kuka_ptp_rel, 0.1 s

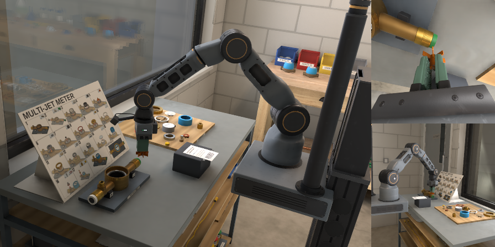R joints -24 39 93 0 48 -10, 517 199 102, 0 0 -100, 56 -83 0, 11. Torso joints 523. Base. Camera -25 1240 694, 32 -87 -38, -92 -39 10

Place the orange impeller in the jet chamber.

PTP_REL {A1 -2.14, A2 1.89, A3 -3.76, A4 -0.08, A5 2.01, A6 1.73}
GRIP(8.3)
